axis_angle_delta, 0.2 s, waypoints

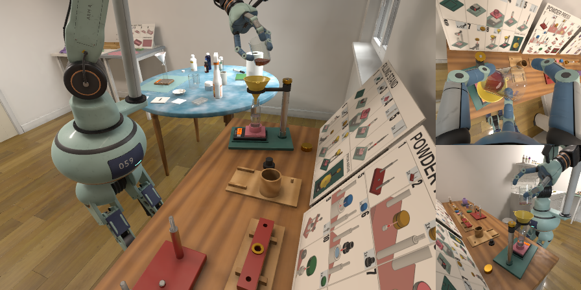R 439 296 321, 70 -29 -65, -35 -94 5, 66, tips 0 -34 146, 45 26 147, -32 19 147. Base. Camera 766 -400 463, -50 69 -53, 83 56 -6

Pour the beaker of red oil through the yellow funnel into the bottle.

position: 0.6 3.8 -0.7; rotation: 0.63 -0.47 0.62 3.2; gripper: 5.1; thumb: 0.0 1.1 -0.3; index: 0.0 0.1 0.0; middle: 0.9 -1.3 -0.4
base: 0.0 0.0 0.0
